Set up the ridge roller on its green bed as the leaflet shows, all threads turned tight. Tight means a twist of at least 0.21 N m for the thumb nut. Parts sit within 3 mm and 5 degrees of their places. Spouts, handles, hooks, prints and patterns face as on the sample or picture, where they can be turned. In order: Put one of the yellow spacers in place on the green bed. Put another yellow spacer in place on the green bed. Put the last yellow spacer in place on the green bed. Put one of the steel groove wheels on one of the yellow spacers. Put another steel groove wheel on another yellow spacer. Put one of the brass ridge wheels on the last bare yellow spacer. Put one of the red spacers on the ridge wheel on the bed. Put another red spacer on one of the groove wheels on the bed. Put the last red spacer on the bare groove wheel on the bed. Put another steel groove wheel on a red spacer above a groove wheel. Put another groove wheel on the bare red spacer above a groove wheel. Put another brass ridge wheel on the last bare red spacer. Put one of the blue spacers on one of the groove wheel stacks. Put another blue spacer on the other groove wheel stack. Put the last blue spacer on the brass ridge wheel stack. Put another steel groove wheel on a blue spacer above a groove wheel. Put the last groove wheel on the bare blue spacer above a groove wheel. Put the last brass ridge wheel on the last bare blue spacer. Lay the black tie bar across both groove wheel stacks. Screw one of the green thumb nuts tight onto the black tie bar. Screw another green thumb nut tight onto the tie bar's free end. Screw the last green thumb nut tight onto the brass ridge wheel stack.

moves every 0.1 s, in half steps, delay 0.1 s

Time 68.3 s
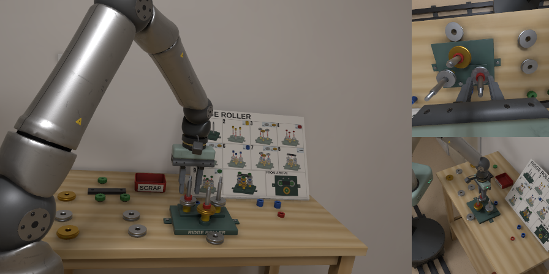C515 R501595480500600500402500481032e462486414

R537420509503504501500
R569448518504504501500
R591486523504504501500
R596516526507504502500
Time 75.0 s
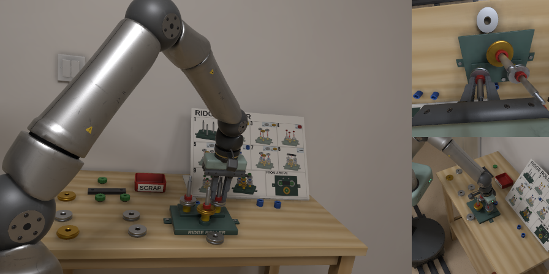C515 R522604485497599517402500482032e477494417

hold
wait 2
R501474497
R500446494
R498426475497500499500
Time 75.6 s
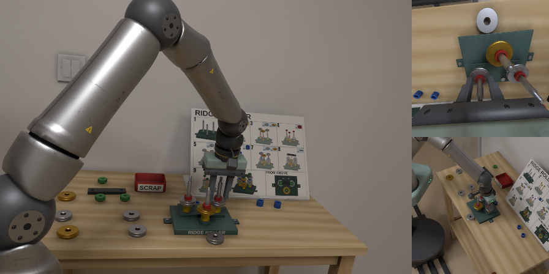C515 R522600484497599517402500482032e475492415

R499424452491500499532
R497448423487500498500
R495482405482500497500
R496524409482500497500
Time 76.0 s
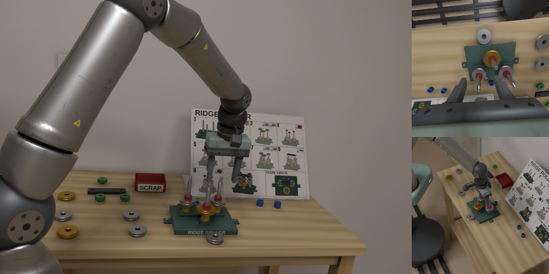C515 R522587471499600510402500482064e468485406

R495560426487500498500
R497584451491500499500
R500592473496500499500
R499578490
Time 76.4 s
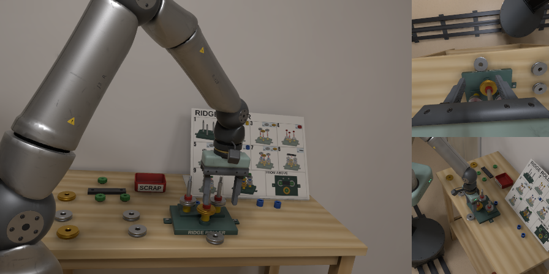C515 R521601457500600501402500482064e471487408

R499552496498500501500
R500526500
hold
hold
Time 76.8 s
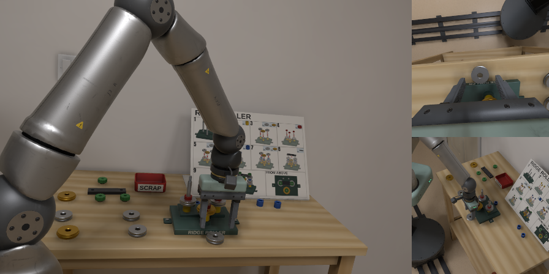C515 R521611456500600500402500482064e474489411

hold
R500514500
R500528500
R500534500
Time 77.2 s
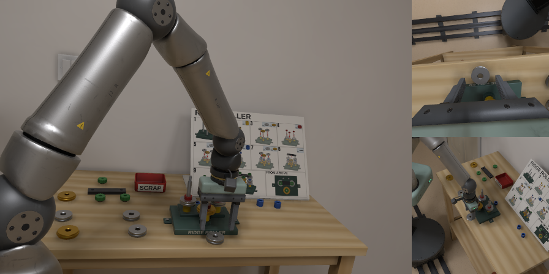C515 R521615456500600500402500482064e476490412

R500532500
R500524500
R500516500
hold
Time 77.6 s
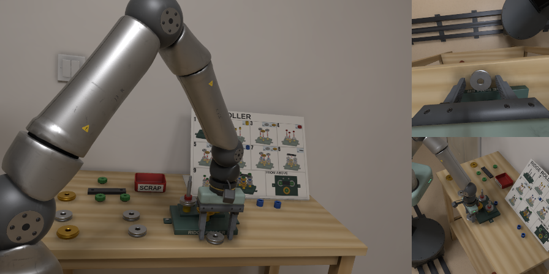C515 R521619456500600500402500482064e478493414

hold
R500500500500500500470
hold
hold
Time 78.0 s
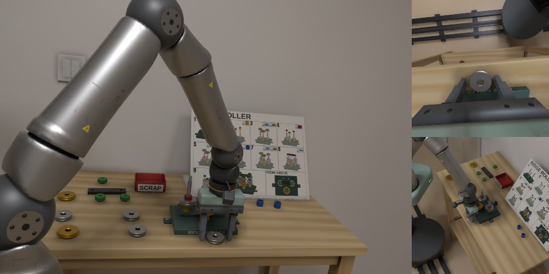C515 R521620456500600500402500482045e478493414

hold
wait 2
R500474500
R500446500
R500418500
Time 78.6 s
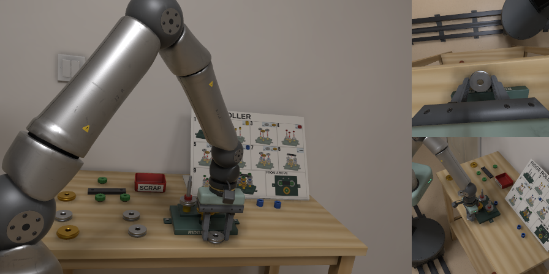C515 R521614456500600500402500482045e476490412

R499402504
R499398517
R501408535
R506430565
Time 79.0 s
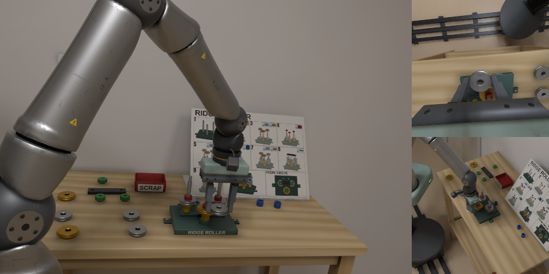C515 R521595459500600500402500482045e468484406

R507452588
R505464595
R503470589
R503490562
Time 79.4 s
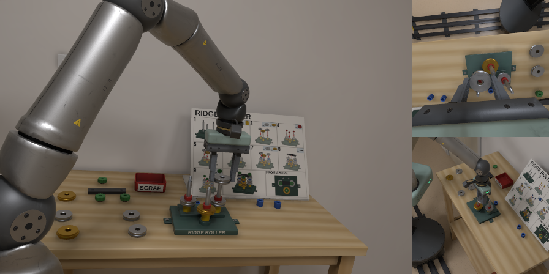C515 R522584477500600499402500482045e470489415

R502512533
R500512513
hold
hold
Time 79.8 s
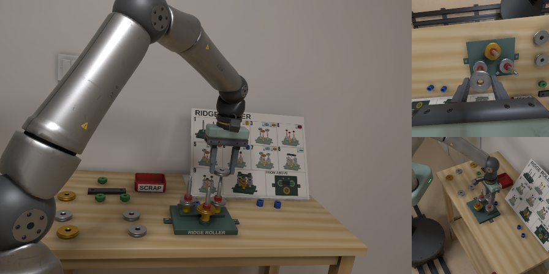C515 R522585484500600500402500481045e472491418

hold
R502510499
R502518499
R500524500
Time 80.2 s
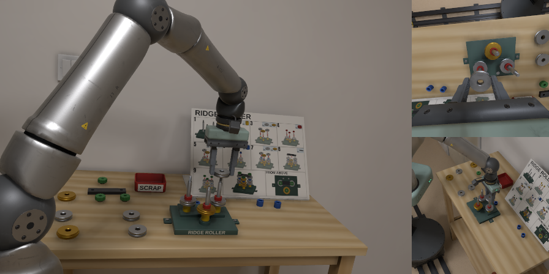C515 R523587484500600500402500482045e472492418

R499526498
R500528500
R500532500
R500540500
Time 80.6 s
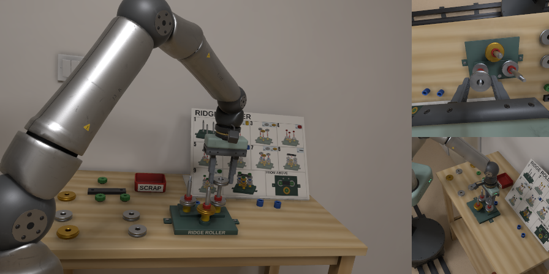C515 R523594484500600500402500482045e474494420

R500542500
R500532500
R500522500
R500510500
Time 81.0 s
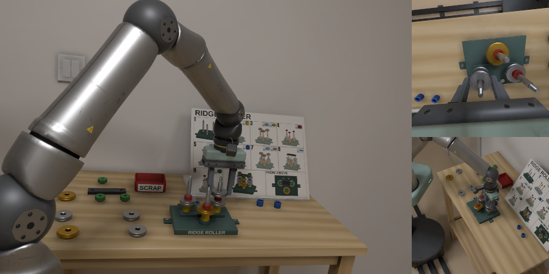C515 R523601484500600500402500482045e476496422

R500504500500500500511
hold
hold
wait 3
R500476500500500500508
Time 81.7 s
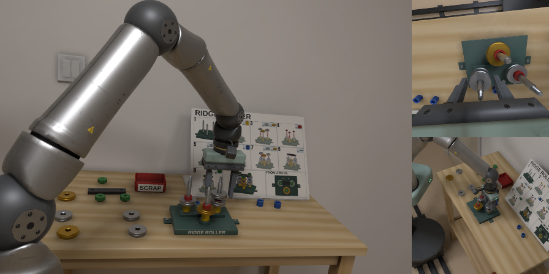C515 R523602484500600500402500482056e476496422

R497448499
R486424496
R473414496
R447426492
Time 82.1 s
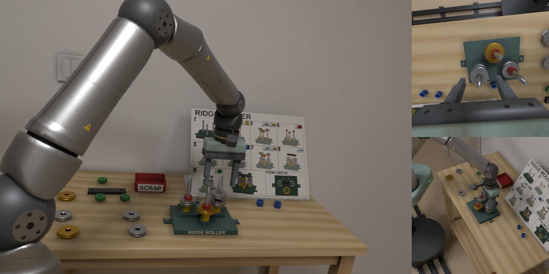C515 R520589484500600500402500482064e471490417

R422450487
R407482485
R405508484
R403524485
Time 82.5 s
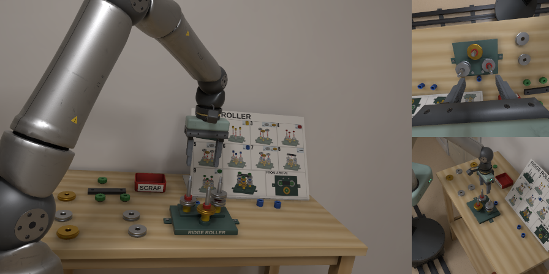C515 R503581481500600500402500482064e459483410

R403528485
R405532486
R407536485
R414548486
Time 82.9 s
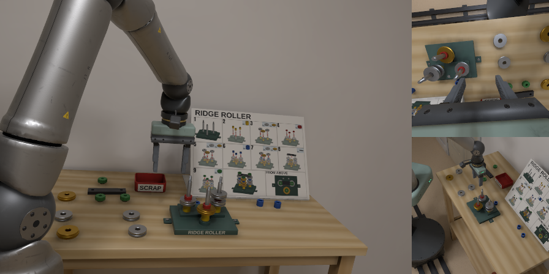C515 R482587477500600500402500482064e452480406

R422560487
R441574492
R458580494
R478568497
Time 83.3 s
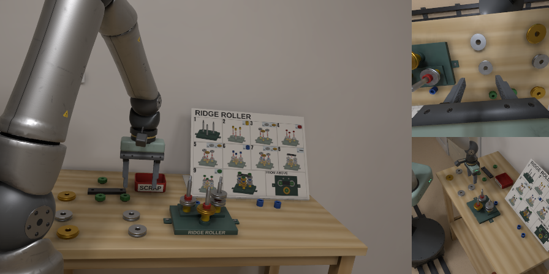C515 R466602474500600500402500481064e451482412

R493548498
R500524500
hold
hold
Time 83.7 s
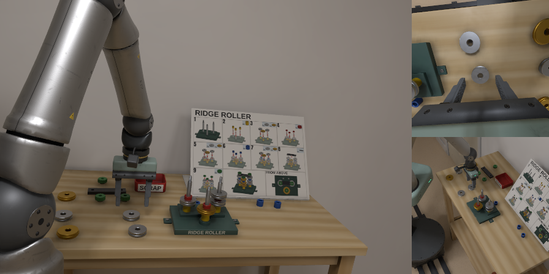C515 R464611474500600500402500482064e452484416

R500498500
R500502500
R500514500
R500526500
R500532500
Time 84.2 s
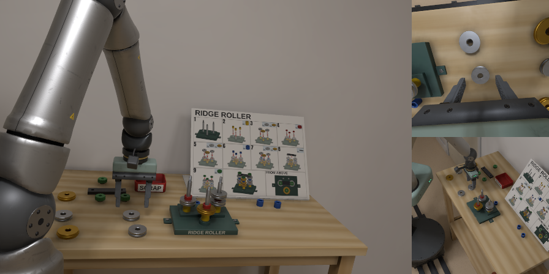C515 R464613474500600500402500482064e453485418

R500532500
R501526502
R500516500
R500506500
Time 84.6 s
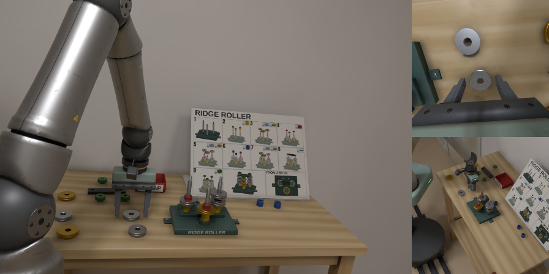C515 R464619474500600500402500482064e454488422

hold
hold
R499500498500500500470
hold
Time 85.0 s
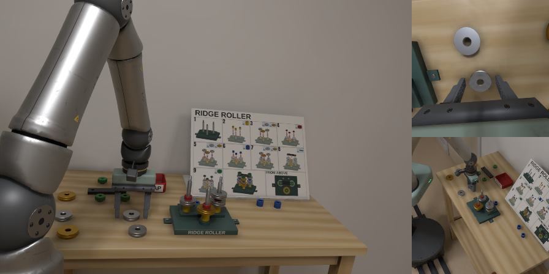C515 R464620474500600500402500482062e454488422

R500500500
hold
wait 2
R502472499
R504442501
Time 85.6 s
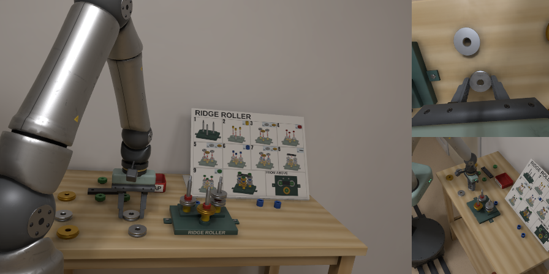C515 R464619474500600500402500481045e453487420

R513418502
R527406506
R549408508
R566420510
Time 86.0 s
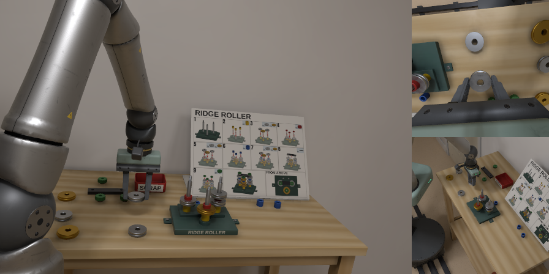C515 R469600475500600500402500481045e451481409

R582438514
R592452513
R597460513
R592468513
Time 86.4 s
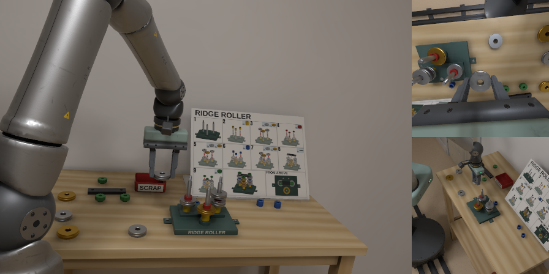C515 R488587478500600500402499481045e456482408

R571486511
R544504507
R520506504
hold
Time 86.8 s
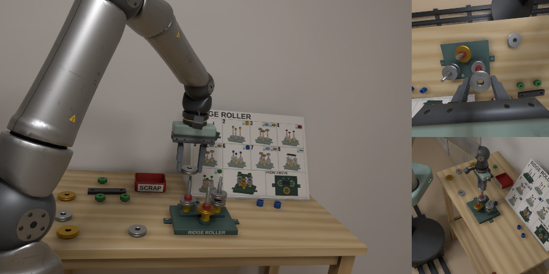C515 R501585480500600500402499481045e461484411

hold
hold
R500508500e494502506
R498518501
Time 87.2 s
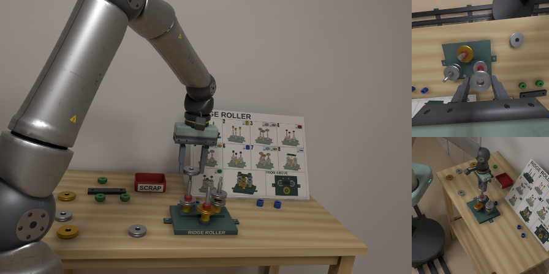C515 R502586480500600500402500482045e461484411

R498524501
R499526498
R500530500
R500532500
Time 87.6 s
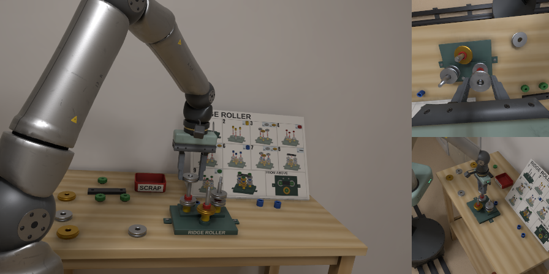C515 R501592480500600500402500482045e462486414

R500538500
R500542500
R500534500
R500520500
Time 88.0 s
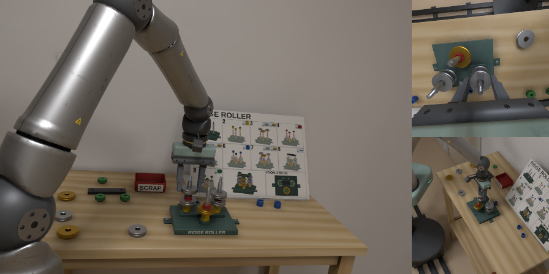C515 R501600480500600500402500481045e464488417

R500510500
R500506500502500499511
hold
hold
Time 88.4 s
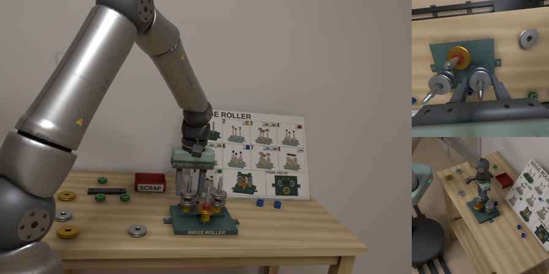C515 R501602480500600501402500482056e464488417

hold
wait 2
R500474500498500501513
R498448501
R496424501
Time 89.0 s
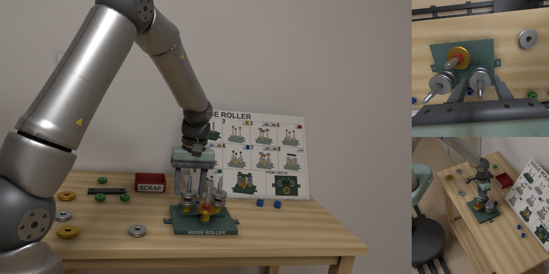C515 R501596480500600500402500482069e463487415

R486414502
R454438506
R423476514
R407506517
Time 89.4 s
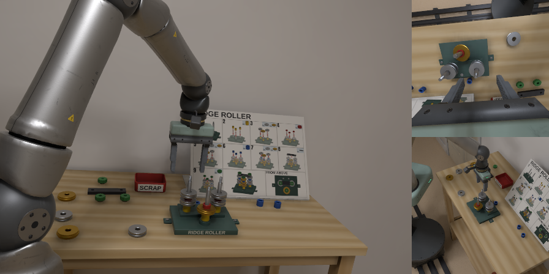C515 R491583482500600500402500482069e456482410

R404524516
R404530516
R404530516
R404530514
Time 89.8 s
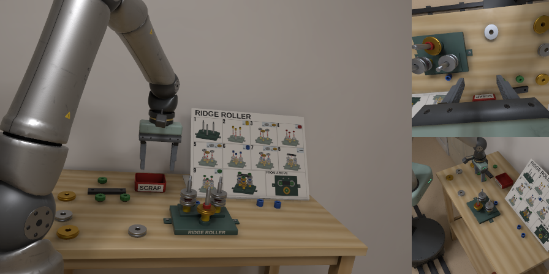C515 R473588484500600500402500482069e450482411

R404530516
R405530518
R404532516
R404530516
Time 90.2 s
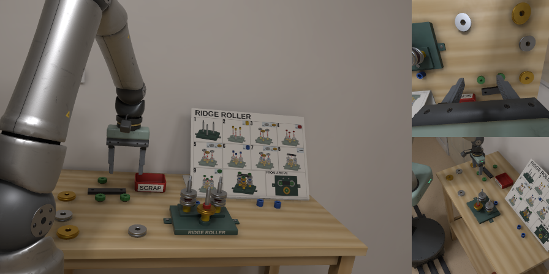C515 R451595488500600500402500482069e445483416

R404528516
R404530516
R404530516
R406532515
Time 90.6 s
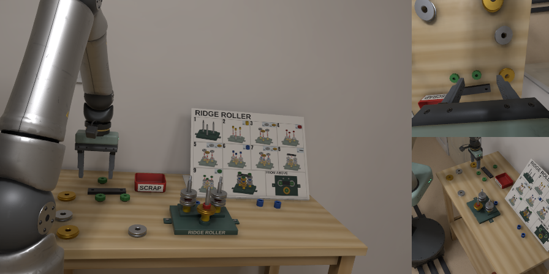C515 R429602491500600500402500482069e438486423

R414532513
R444532509
R474530504
R492518501
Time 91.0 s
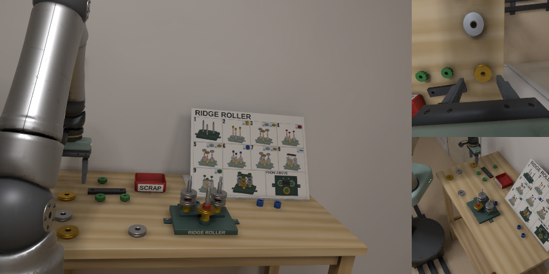C515 R414609493500600500402500482069e433491429

R498506501
hold
hold
R500514500
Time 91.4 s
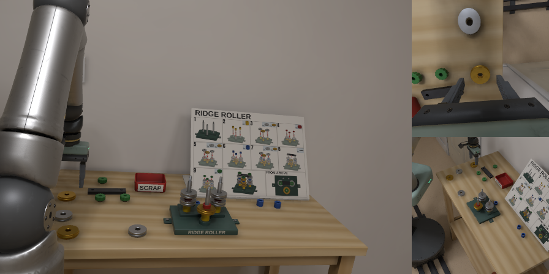C515 R413611493500600500402500482069e433491430

R500528500
R500534500
R500532500
R500524500
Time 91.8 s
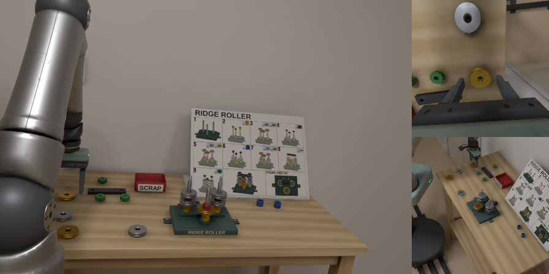C515 R413617493500600500402500481069e432494433

R500516500
hold
R502502499
R501500502502500499469
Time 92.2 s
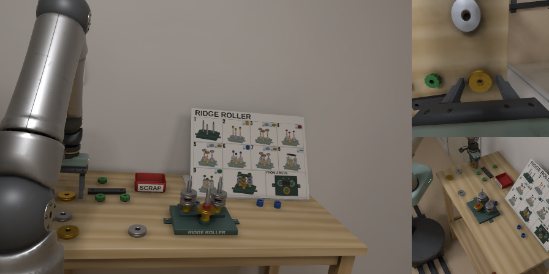C515 R413620493500600500402500481069e432495435

hold
R500500500
hold
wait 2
R504474499
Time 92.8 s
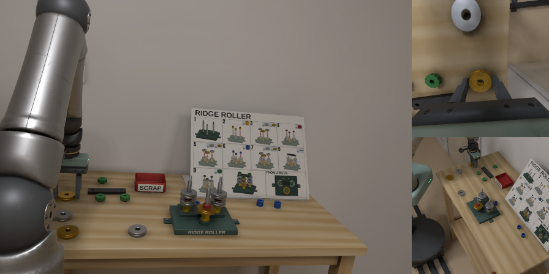C515 R413620494500600501402500481049e432495434

R514448498
R539436490
R566436483
R586444479
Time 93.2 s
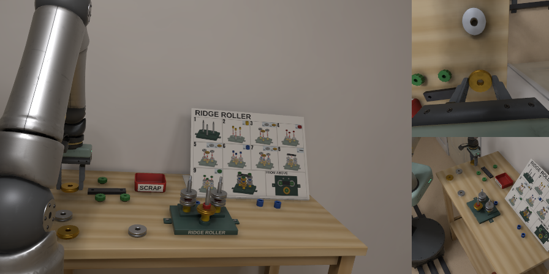C515 R419609492500600501402500481049e436488425

R593458477
R597468475
R599470475
R600472477
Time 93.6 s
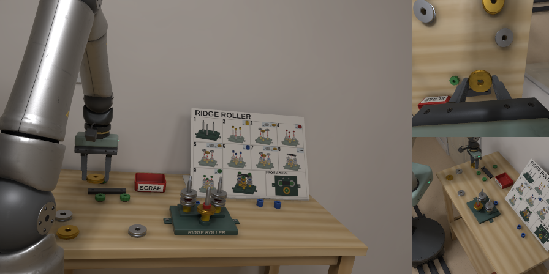C515 R441600487500600501402500481049e444483415

R597474475
R599474475
R600472477
R598472477
